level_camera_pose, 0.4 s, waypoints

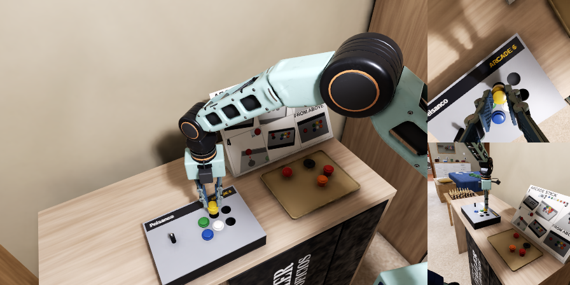R -73 701 531, 1 100 0, 100 -1 4, 24. Base. Camera 817, -7 67 74, 100 10 0
R482675383501600500600499504024 B500500500

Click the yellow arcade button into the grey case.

R482677383501600500600499504015
